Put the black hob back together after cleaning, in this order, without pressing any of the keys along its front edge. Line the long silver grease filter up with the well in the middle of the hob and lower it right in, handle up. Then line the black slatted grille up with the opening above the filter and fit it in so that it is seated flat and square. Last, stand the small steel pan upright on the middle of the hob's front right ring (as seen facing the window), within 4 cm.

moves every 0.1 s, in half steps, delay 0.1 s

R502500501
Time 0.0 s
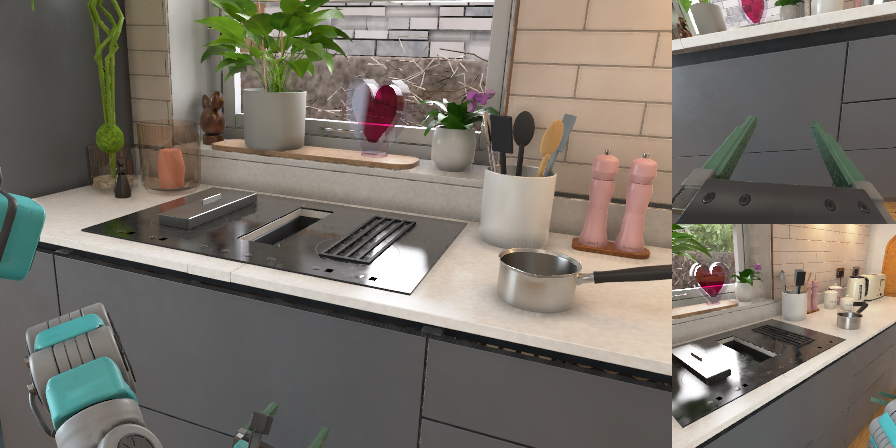C517 R490639444534512593591522464080e426592401

R502496501
R500484500e500484500
R499468502e500466500
R501456503e500456500
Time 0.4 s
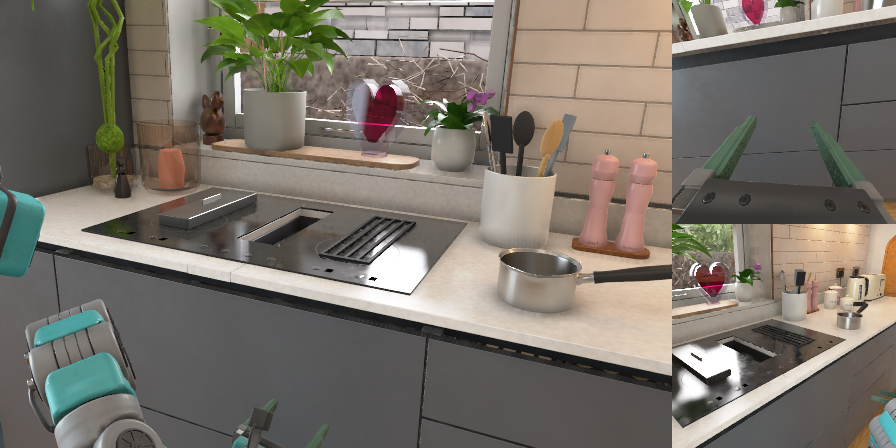C517 R489636444534512593591522464080e426591401

R502448501e498454506
R502452501e499456504
R502456501e500458500
R502458501e500458500
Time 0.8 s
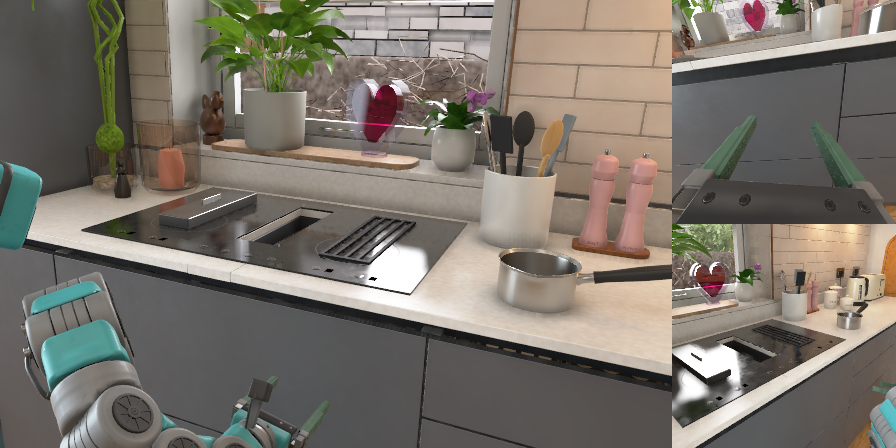C517 R490625444534512593591522464080e425581402

R502458501e500458500
R501458503e500458500
R502458501e500458500
R500466500e501462496
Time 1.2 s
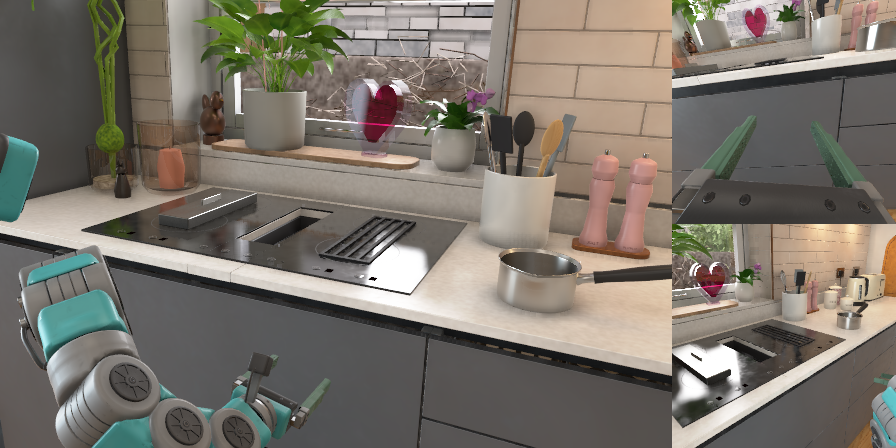C517 R490616444534512593591522464080e425572402

R500478500e503470492
Re502486494
hold
hold
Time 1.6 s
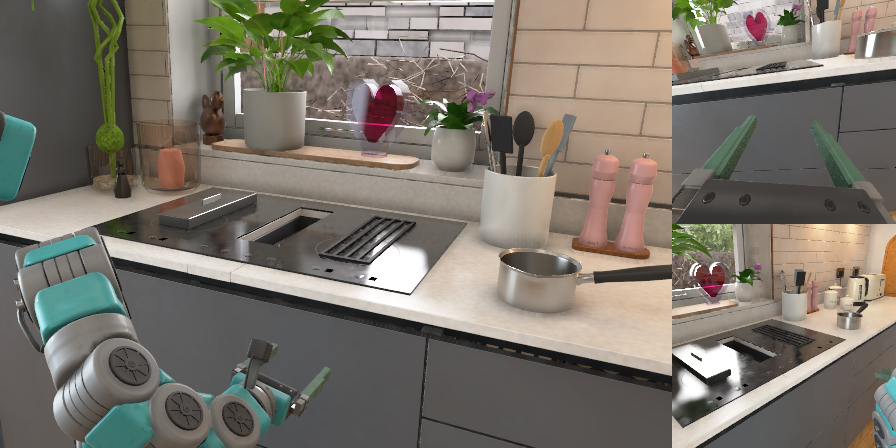C517 R489612444534511593591522465080e426566401

hold
R502494511503494499500
R503488522508488496500
R502478535513482492500
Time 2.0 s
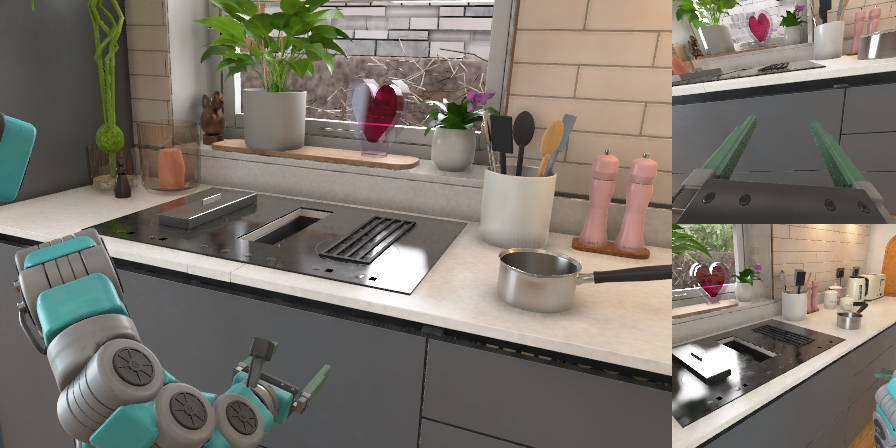C517 R489611446531510595592521468080e426566400

R502468547517478489500e540508478
R498460559518476485500e543508486
R495456566519474483500e529518472
R491450573519474483500e523522470
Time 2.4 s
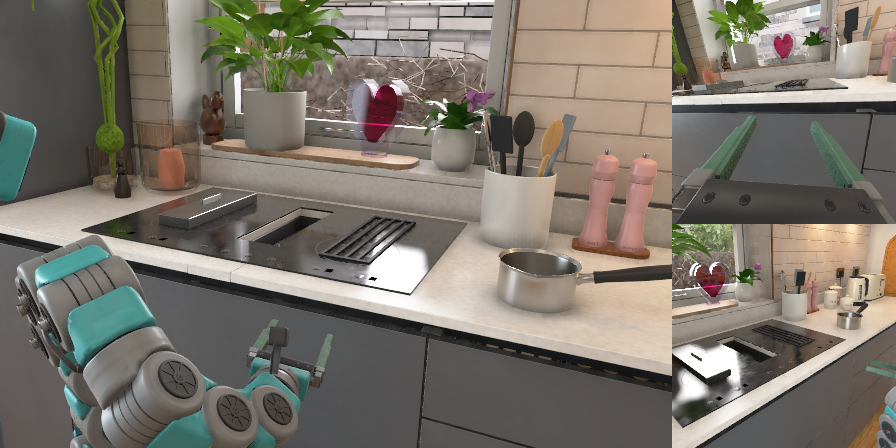C517 R489604457515496599598516486080e434568396

R487442578518476481500
R485440584516480480500
R482438585516482480500
R480438586513486481500
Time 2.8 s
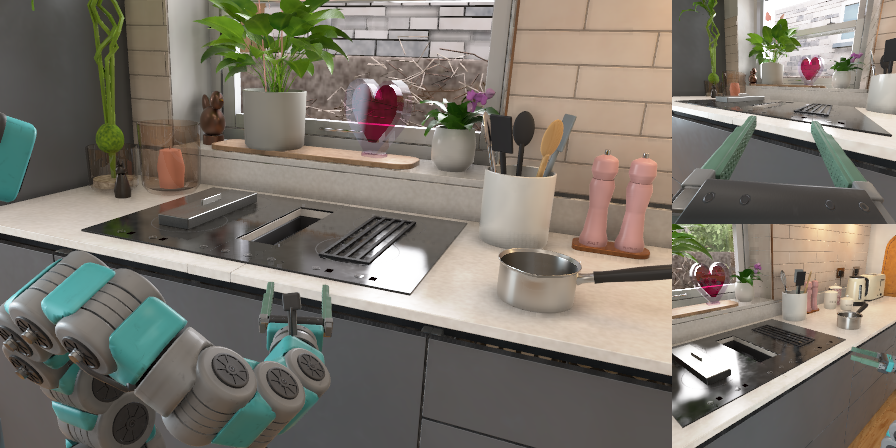C517 R486592474494482598600502506080e440571392

R477440587511488483500
R474444589508492484500
R472448590507496488500e506490532
R470456589503500491500
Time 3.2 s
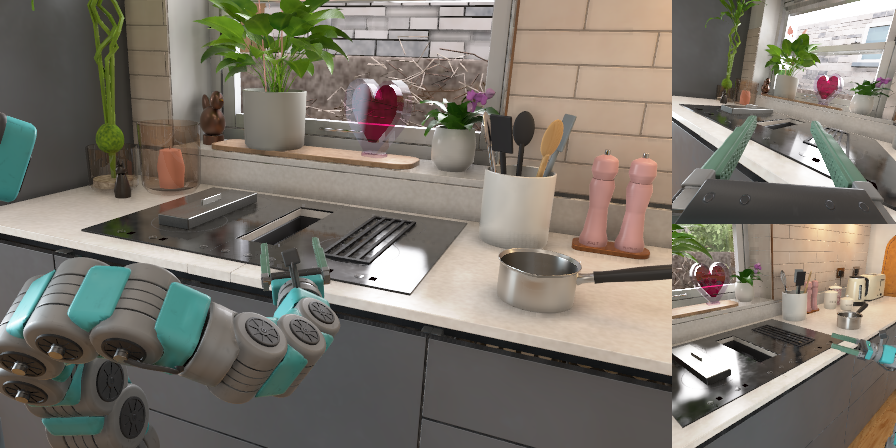C517 R481579493482477596598489515080e446571396

R468466588500502494500
R469474587498506495500
R467482586496508499460e480486537
R466488581493510502460e465478549
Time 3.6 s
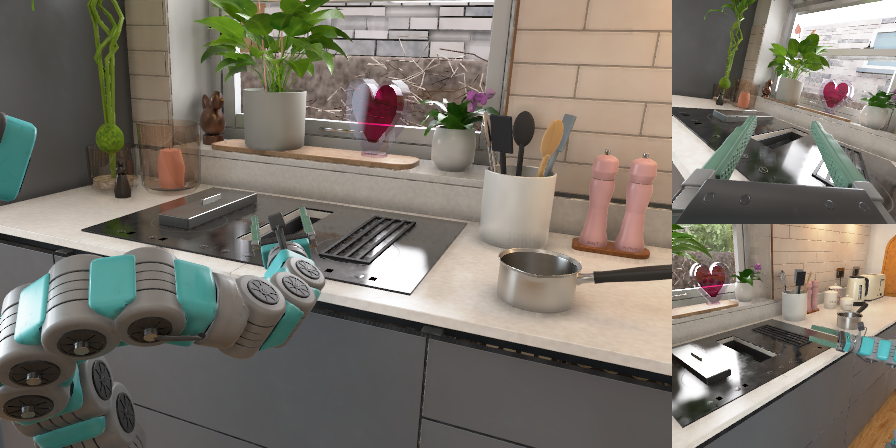C517 R473572513482478596598483515080e447569403

R466494577491512501460e464480540
R465498573490512503500e475488527
R466502566488512504500e480488520
R465504562483512505460e479486518
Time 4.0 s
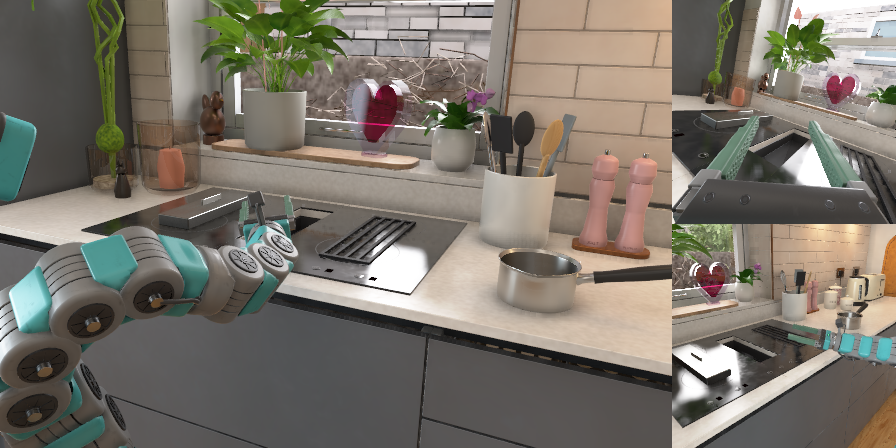C517 R465571530488484598599486510068e442565412

R466506560483512507460e480484520
R466506558483512507500e479484524
R465506555481512506500e478482526
R466506554480514508500
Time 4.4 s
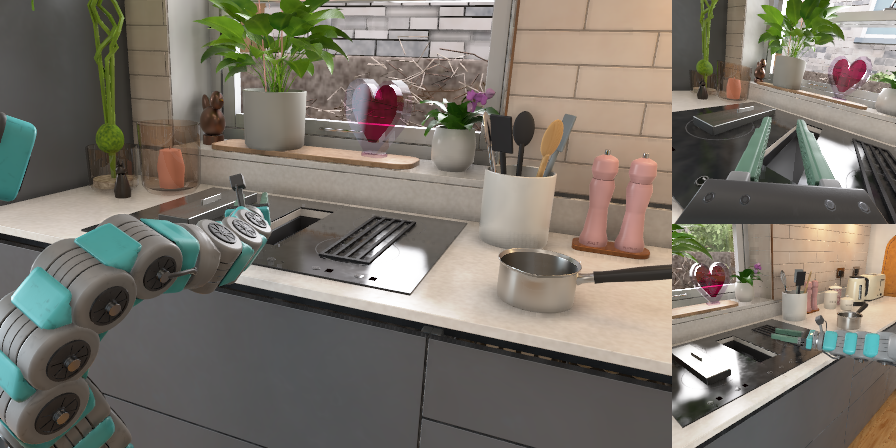C517 R457572543495496600599490505032e439562417

R467506550482514508500
R469502546485514507500
R467500544485516505500
R467502545485516505500
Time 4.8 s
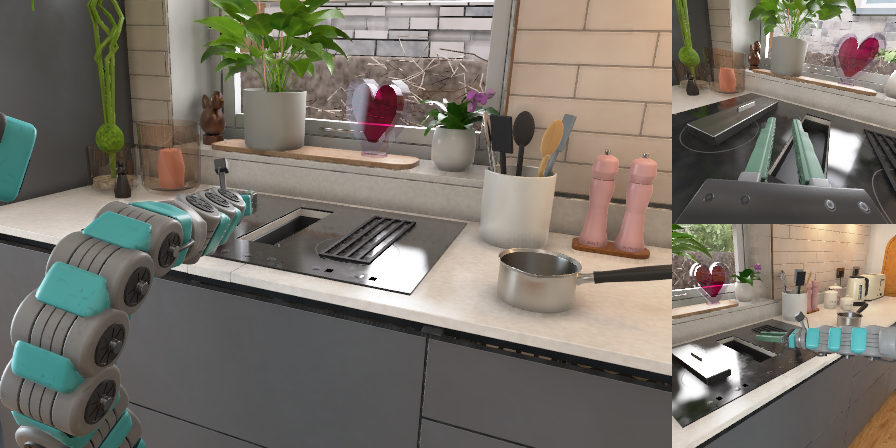C517 R449573554503509600600496498024e437558424

R466500547485516507500e498484548
R466500547483518507500e480482556
R460502552481520506500e452478568
R451502559479522505500e440478583
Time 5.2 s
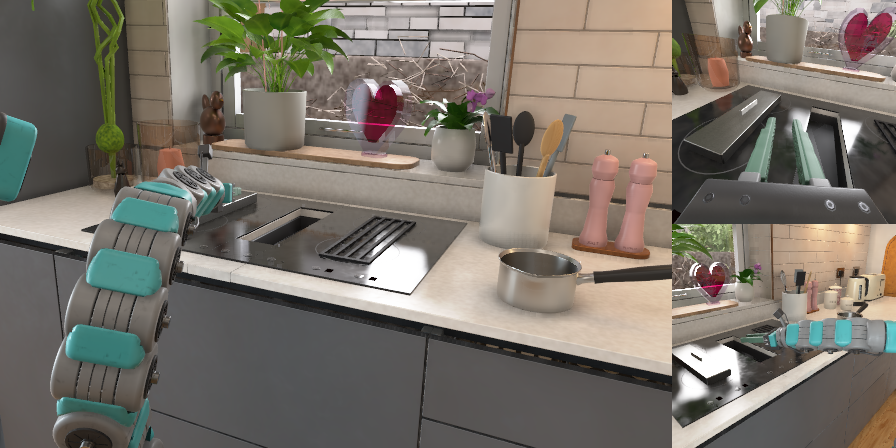C517 R441574565512522597599500487024e439555434

R443504564475524506500e437482598
R441504564472524507500e432488607
R443504558474522508500
R448504549478520507500
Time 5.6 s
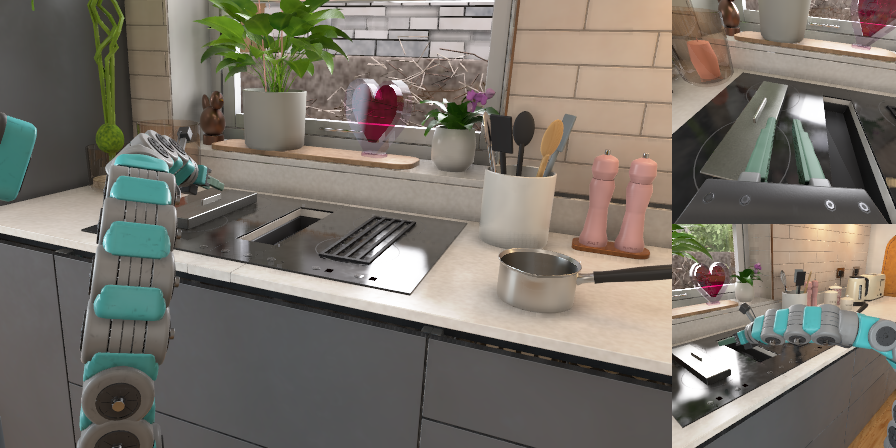C517 R428575579524542588596501473024e428551455

R455502543481518506500
R462500535483516505500
R471502528489514502500
R484502515493510502500
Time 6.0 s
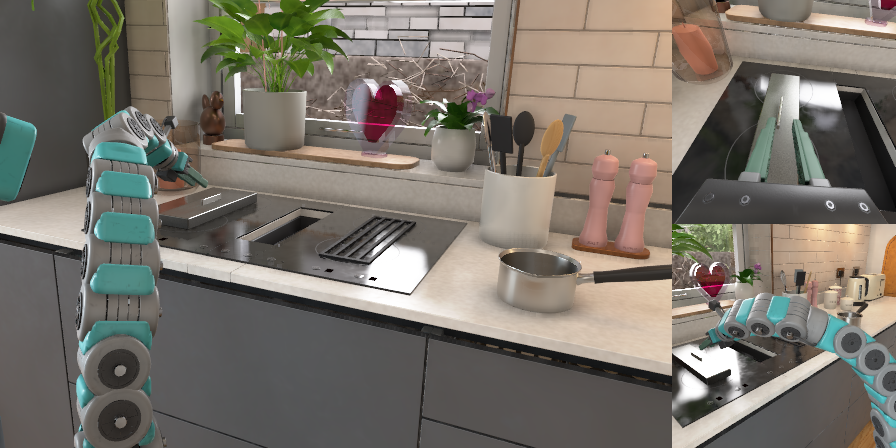C517 R418576588530556577593501463024e414553475

hold
hold
hold
hold
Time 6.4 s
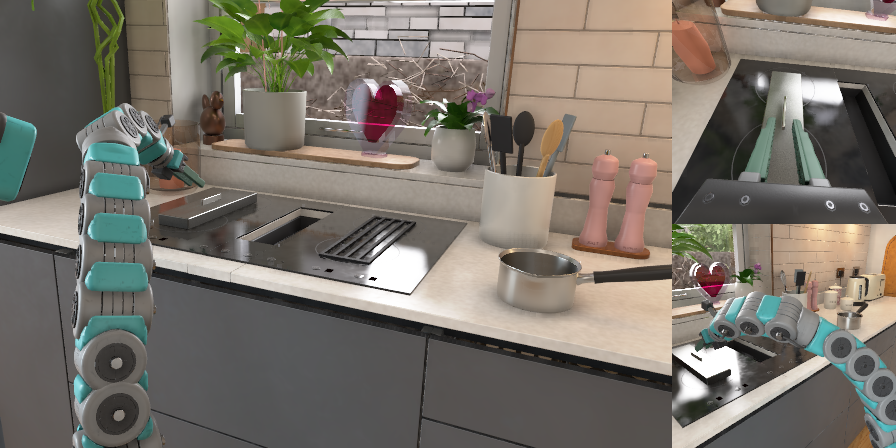C517 R416577589532558575592500460024e409554480

hold
hold
R503496497
hold
R501496496
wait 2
R507504511
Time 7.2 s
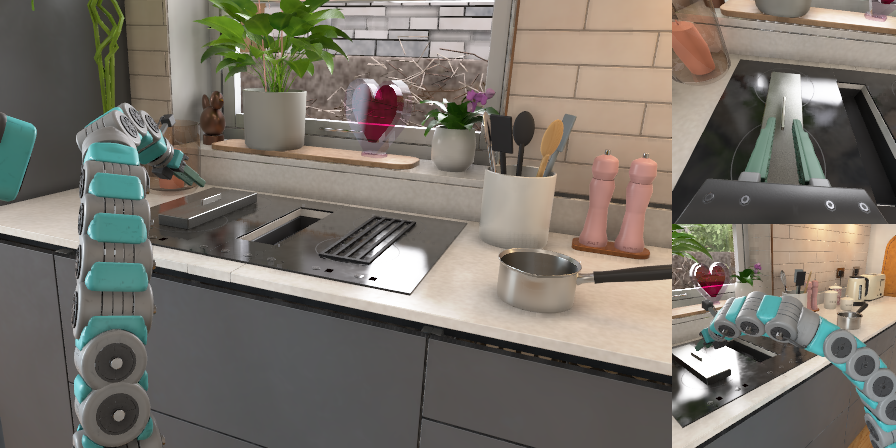C517 R417576589533558575592500460024e409554480

R515512524497498501500
R522520540495498502500
R524522545
R520530544497500501500
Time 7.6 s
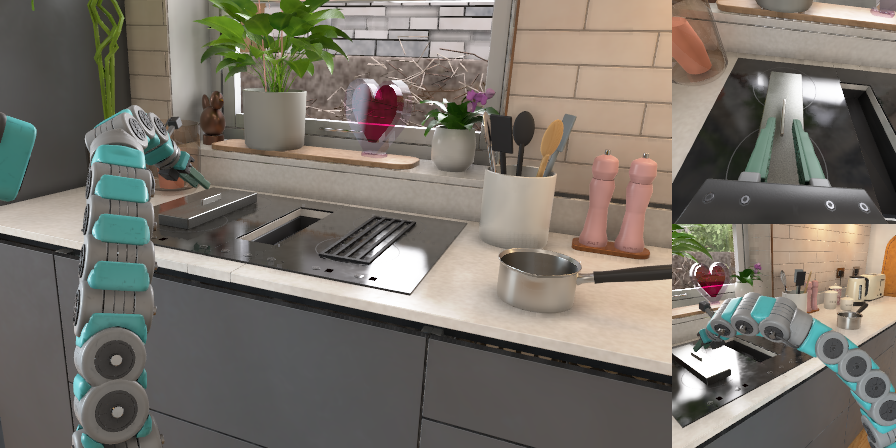C517 R419579595531560574592500461024e409557486

R519532535497500501500
R512530521
R505526508
R504514501
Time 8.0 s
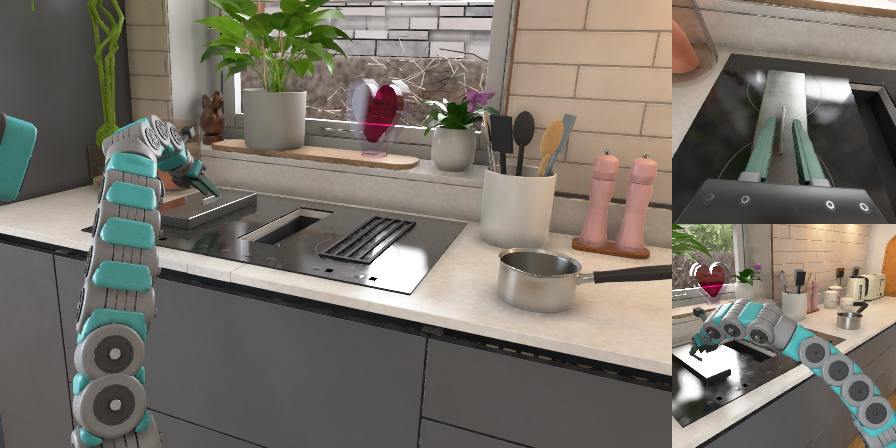C517 R423587603531562572592500461024e410562494

R503502497
R501498496
R501498498500500500476
R501498498
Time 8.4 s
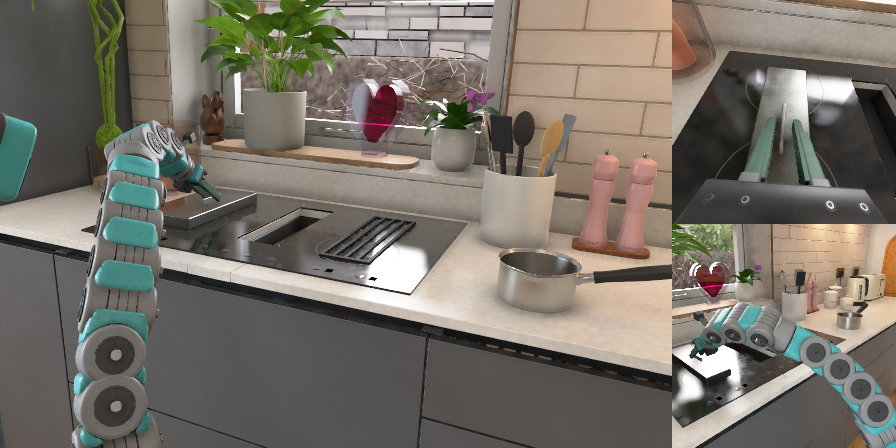C517 R423589603531561573592500461024e411562494

hold
hold
hold
hold
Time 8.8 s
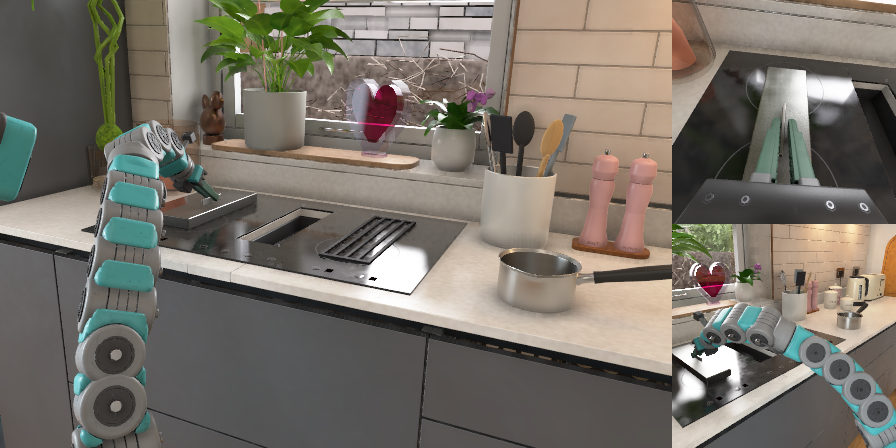C517 R423589603531561573592500461006e411562494

hold
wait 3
R510486491
R521474482
R539466476
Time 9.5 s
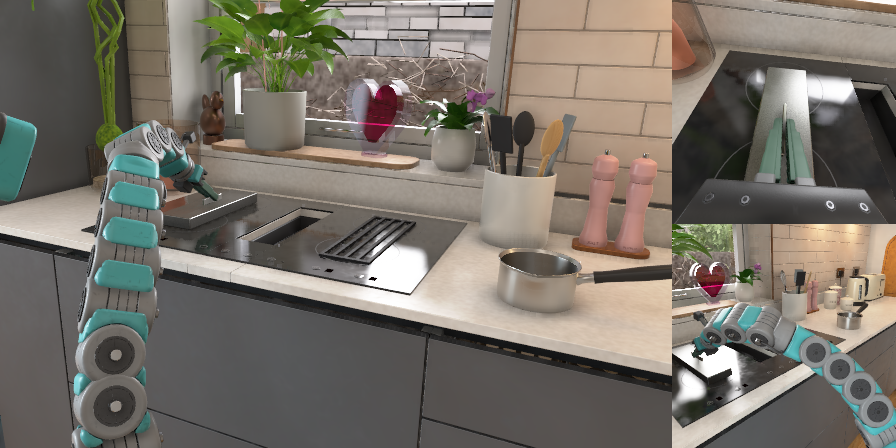C517 R424588603531561573592500461005e411562494

R555468471
R574482467
R587494465500502500500
R592498463
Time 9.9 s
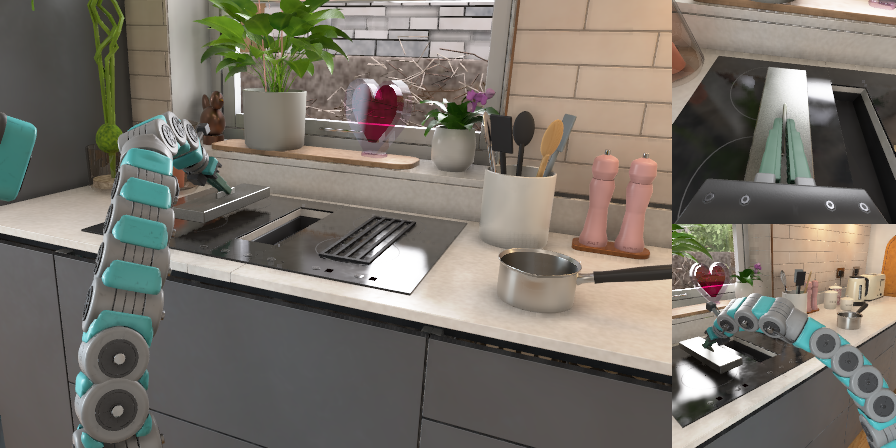C517 R435583597531561573592500461005e420558488

R591498465
R591498467
R589498466
R586500467
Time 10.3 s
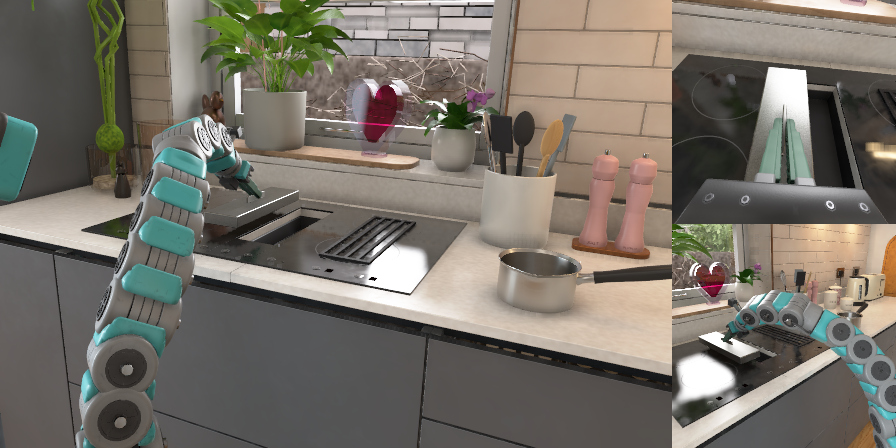C517 R455583590531561573592500460005e435557480

R579498469
R561498473500502500500
R543496481
R520498490
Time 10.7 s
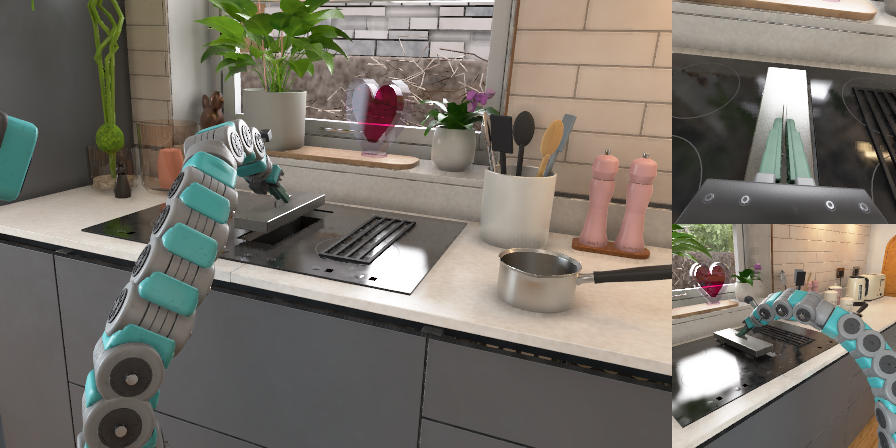C517 R472584584531561572592500460005e447557475

hold
hold
R501496498
R501498498
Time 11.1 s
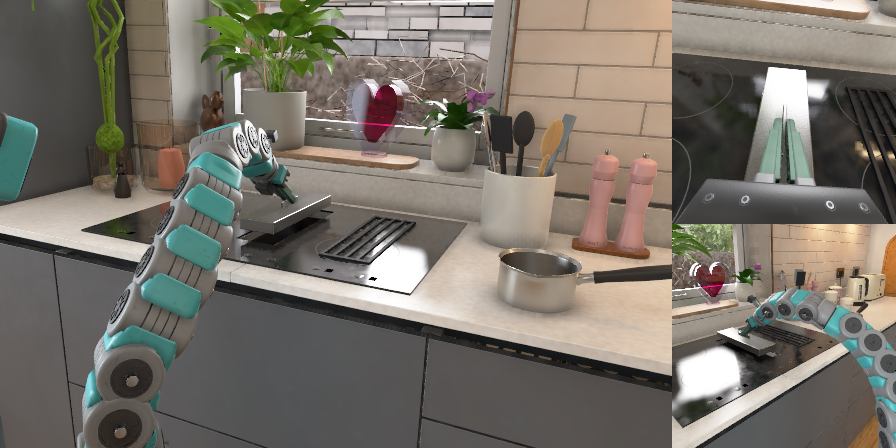C517 R474584583532562572592500460005e449557474

R499510497
R499522497
R501536496
R501544496
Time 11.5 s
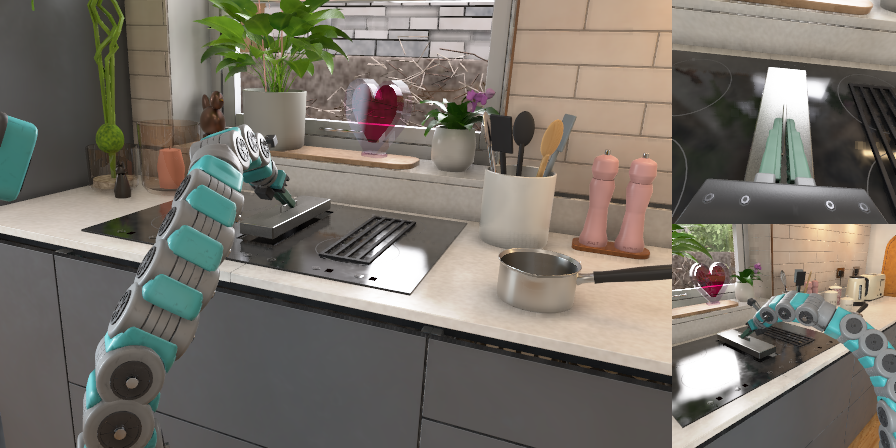C517 R474588584532561572591500460005e449558473

R501544496
R501546496e510510495
R501542496e508508496
R499540496e508510496
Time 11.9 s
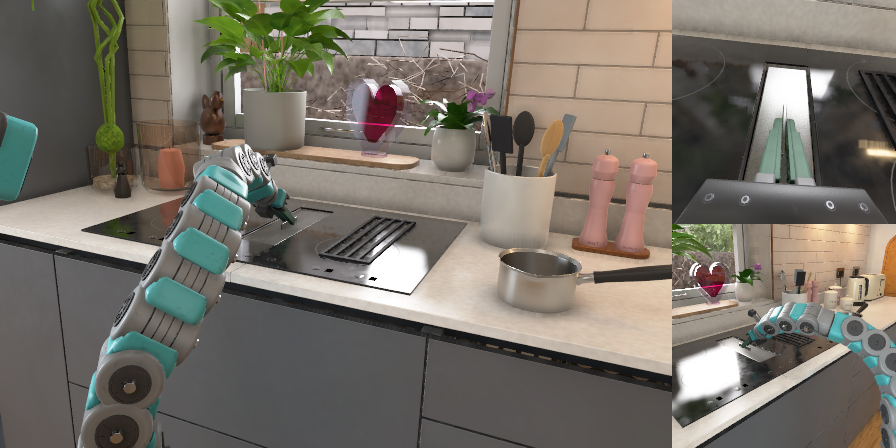C517 R474598584532561572591500460005e452561472

R501530496e507508498
R501522498499498502519e504506499
R501512498e502504501
R501502496500500500500e500502500
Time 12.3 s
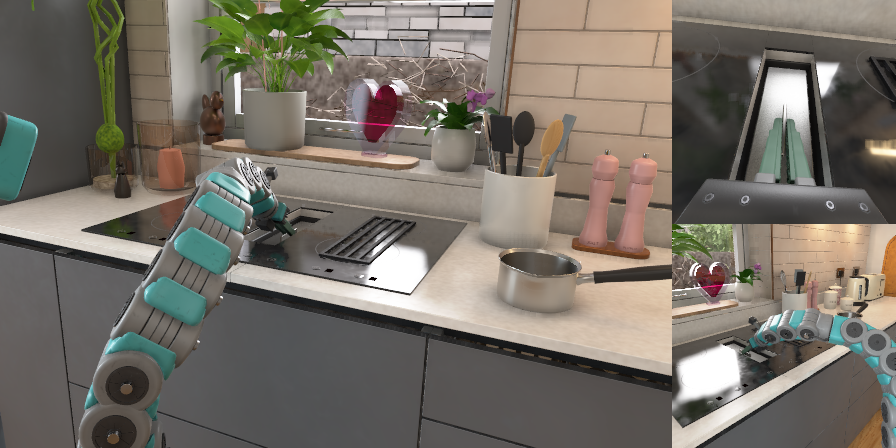C517 R474605584531562572592500460005e453562472

hold
hold
hold
hold
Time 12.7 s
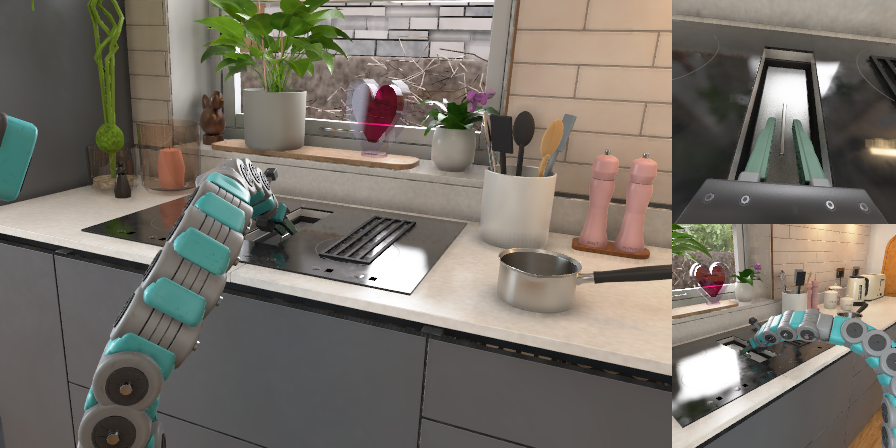C517 R474605584531562572592500460024e453562471

hold
R498478493
R496456488
R493438483
R497430480500500500540
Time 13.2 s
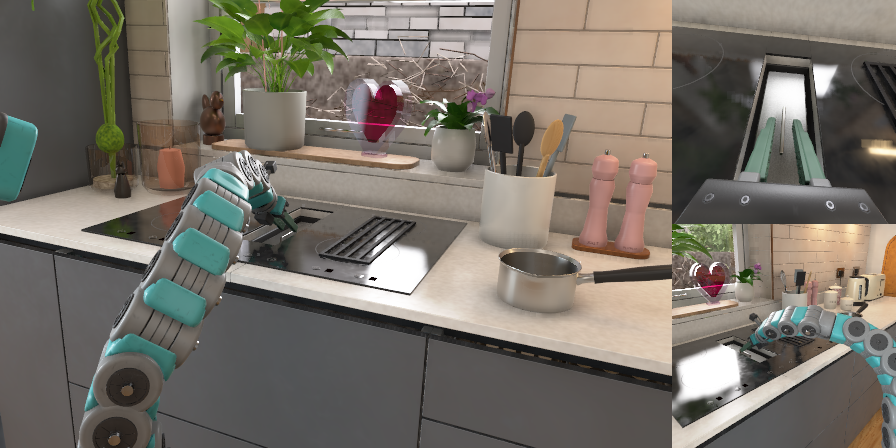C517 R473600582531562572592500460024e453561470

R512430472500500500540
R530436464501500498540
R559448453501502498539
R578462447
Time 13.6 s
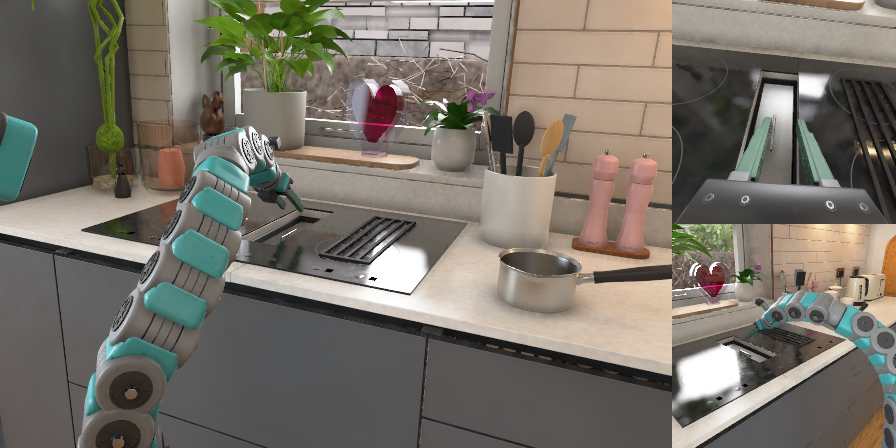C517 R478585575531561573592500461040e453557466

R588474445
R593480442503502499500
R595490443
R594502447
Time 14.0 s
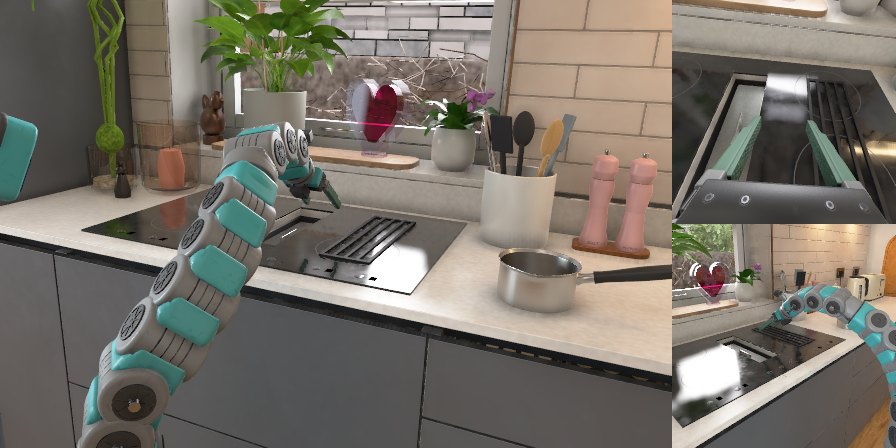C517 R497580564532560573592500460066e464558457

R590510452
R585512454
R564512464
R545508476501502498500
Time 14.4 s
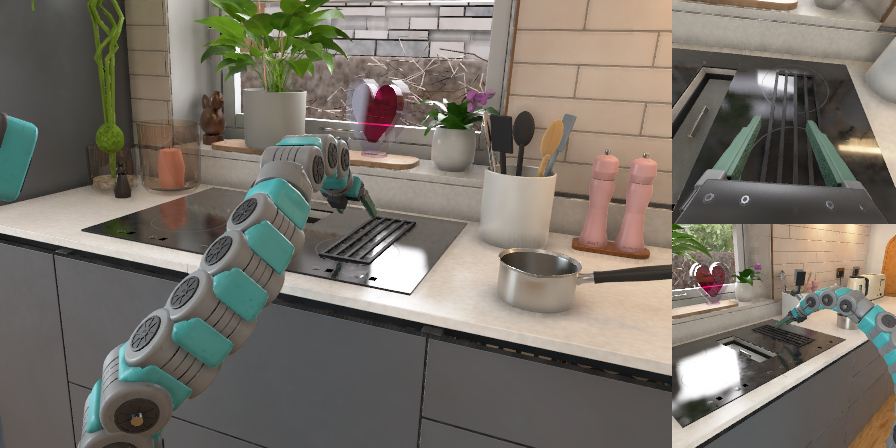C517 R516583554532561573592500460066e476562449

R522504487
R506500494
hold
hold
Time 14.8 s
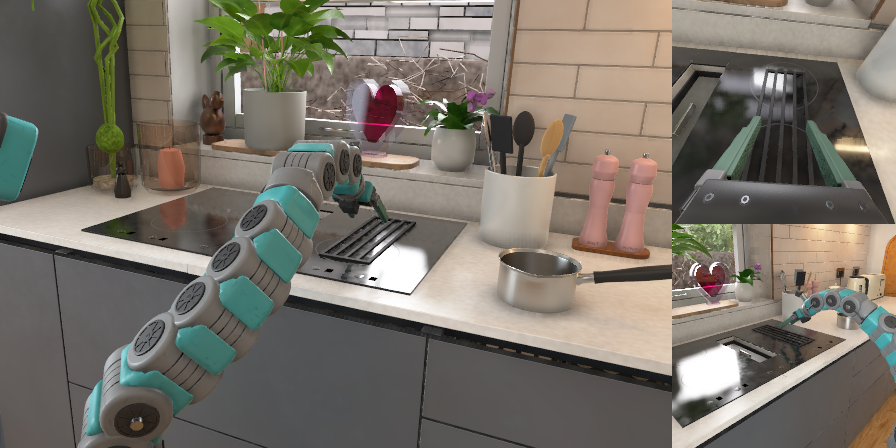C517 R520584551532560573591500459066e479564447

hold
hold
R498498499
hold
R498498499
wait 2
R504514512499498502500
R510532525497498503500
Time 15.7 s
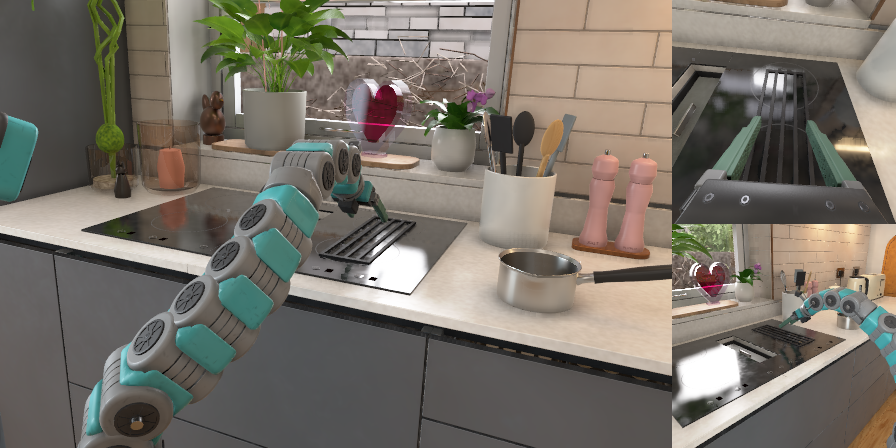C517 R520584552533560573591500459066e479564447

R514544533495500502500
R513546530493500502500
R507540522e499510525
R503526510e502506507
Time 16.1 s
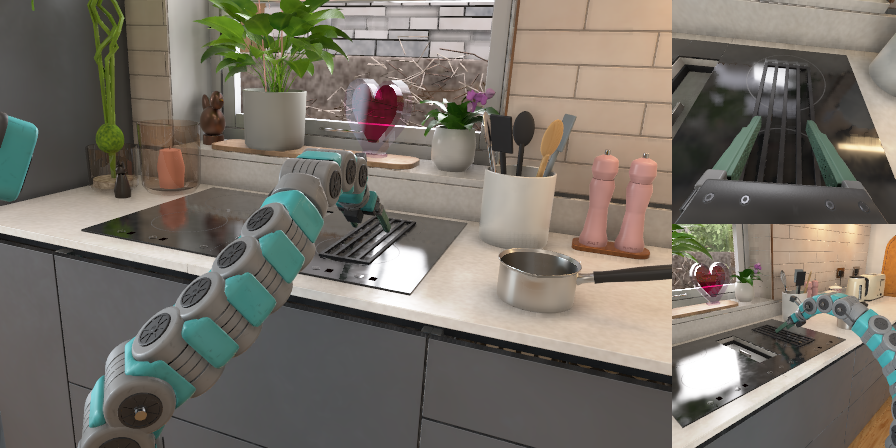C517 R523593558530564571592501460066e480567455

R500514500
hold
R501498498
R501498498500500500460
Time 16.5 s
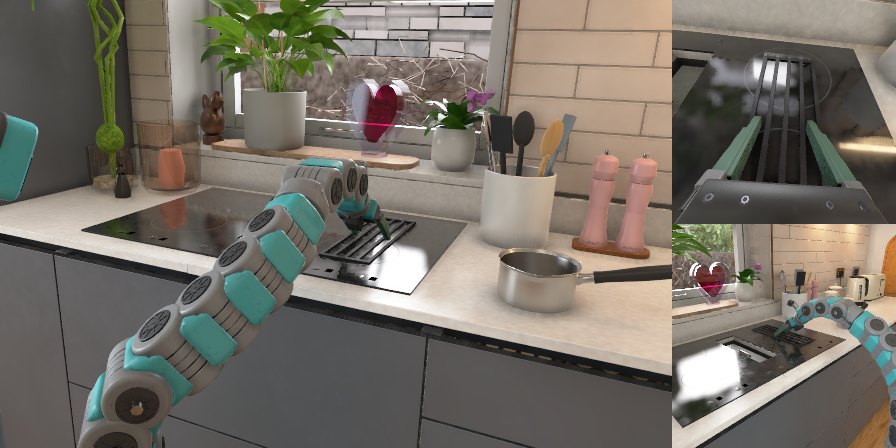C517 R523597560530564571592500460066e480568455

R500498500500500500460
R498498499500500500460
R499498497
hold
